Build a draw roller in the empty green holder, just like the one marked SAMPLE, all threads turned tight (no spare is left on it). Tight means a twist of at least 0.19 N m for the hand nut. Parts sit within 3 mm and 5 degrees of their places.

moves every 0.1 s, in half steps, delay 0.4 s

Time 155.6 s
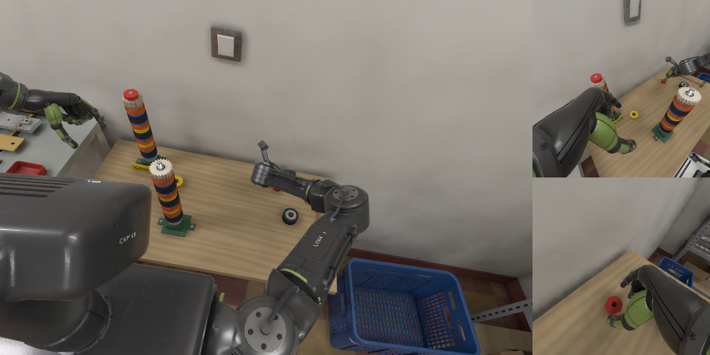C553 R539706401492592537597500522039t515509624i515584626m507543574r490540565l479539560e561625325 L406633375544587478455500411047t515496625i515410626m506457574r490459566l478461559e333624308

Rm502539508
Rm501517500
hold
hold
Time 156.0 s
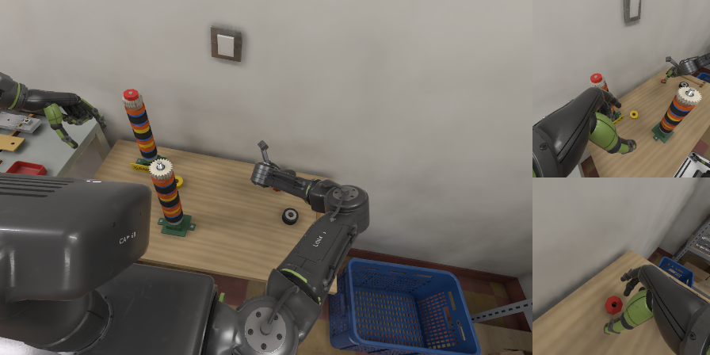C553 R539706401492592537597500522083t515492624i521602625m505579623r490540566l479539560e561625325 L406633375544587478455500411047t515496625i515410626m506457574r490459566l478461559e333624308

Rm500501500
hold
Rt500506501i500497500m500496500
R502498498500496500500t500517501i500488500m500488500
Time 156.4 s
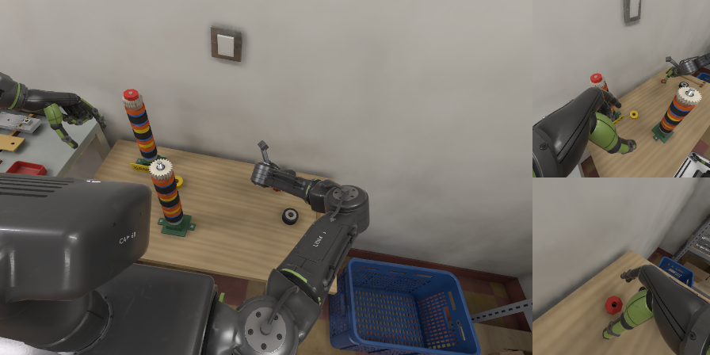C553 R539706401492592537597500522096t515488623i524604625m506606625r490540566l479539560e561625325 L406633375544587478455500411047t515496625i515410626m506457574r490459566l478461559e333624308

R504498500498494500500t500516501i500489500m500488500
R512496505494488498500t500513500i500493499m500488500e502488500
R519496512490480497500i500491499m500488500
R529498518486474497500t500505500i500495500m500495500
R536498525486470495500i500495500m500495500
R538496525487468493500t500504500i500499500m500499500
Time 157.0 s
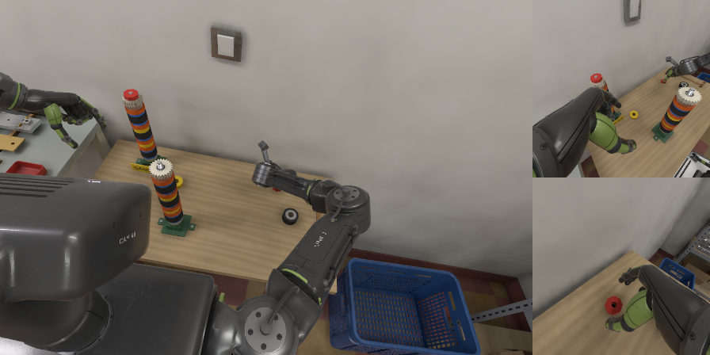C553 R540706401491593536597500526075t515504624i523592626m506594625r490540566l479539560e562625325 L406633375544587478455500411047t515496625i515410626m506457574r490459566l478461559e333624308

R532498523487468493500t500508500i500497500m500497500r500500498l500500499
R521498516489470491500t500502500i500499500m500499500r500500499l501500500
R509498509489470491500t500498500i500499500m500499500r500499500e493492507
R494498500489468489500r500500501e493490507
